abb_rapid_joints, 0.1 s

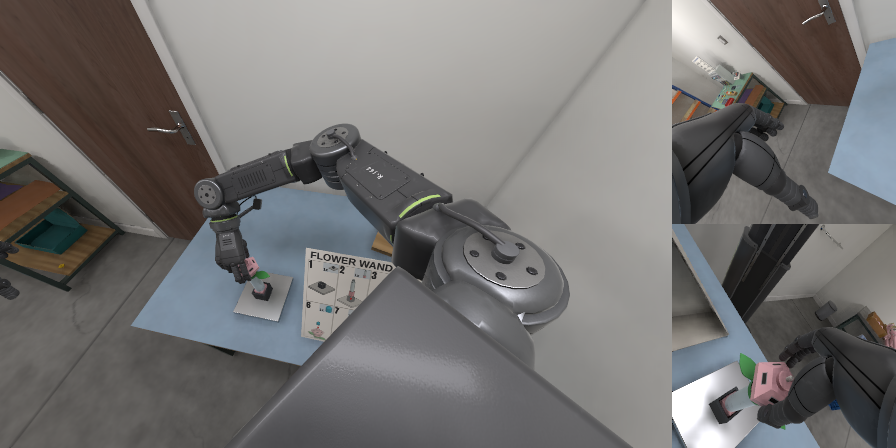R joints 82 24 -105 73 125 -79 -108, 471 -80 213, 0 0 -100, -85 53 0, 57, tips 13 4 104, 20 74 105, 6 73 105, -8 34 55, -18 33 50. L joints 115 49 -110 105 73 -65 61, 575 197 426, 0 0 -100, -100 0 0, 81, tips 13 10 103, 18 -89 104, 3 -90 105, -11 -90 102, -24 -88 86. Torso joints 837. Base. Head -44 51. Camera 109 -53 741, 44 -44 -78, -70 -72 0
T_ROB_R: MoveAbsJ [82.1,24.5,-104.9,73.2,125.3,-79.0,-108.3], vmax, fine, tool0;
T_ROB_R: g_MoveTo 56.8;
T_ROB_R: Set_thumb [12.7,4.4,104.4];
T_ROB_R: Set_index [19.6,74.4,105.4];
T_ROB_R: Set_middle [5.6,73.2,105.4];
T_ROB_R: Set_ring [-8.4,34.0,55.2];
T_ROB_R: Set_little [-17.6,33.1,49.8];
T_ROB_L: MoveAbsJ [114.6,49.1,-109.7,105.2,73.0,-64.7,61.4], vmax, fine, tool0;
T_ROB_L: g_MoveTo 80.6;
T_ROB_L: Set_thumb [12.7,10.4,103.3];
T_ROB_L: Set_index [17.7,-89.1,104.2];
T_ROB_L: Set_middle [3.4,-89.6,105.2];
T_ROB_L: Set_ring [-10.5,-90.1,102.1];
T_ROB_L: Set_little [-23.7,-87.9,85.7];
Set_torso [837.2];
Set_base [0.0,0.0,0.0];
Set_head [-44.3,51.4];

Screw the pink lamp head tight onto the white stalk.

T_ROB_R: MoveAbsJ [83.1,23.8,-107.8,72.4,127.4,-77.7,-109.9], vmax, fine, tool0;
T_ROB_R: g_MoveTo 37.7;
T_ROB_R: Set_thumb [12.6,9.3,104.4];
T_ROB_R: Set_index [19.6,70.5,105.4];
T_ROB_R: Set_middle [5.5,68.3,105.4];
T_ROB_R: Set_ring [-8.5,34.2,55.2];
T_ROB_R: Set_little [-17.8,33.1,49.5];
T_ROB_L: MoveAbsJ [114.6,49.1,-109.7,105.3,73.0,-64.7,61.5], vmax, fine, tool0;
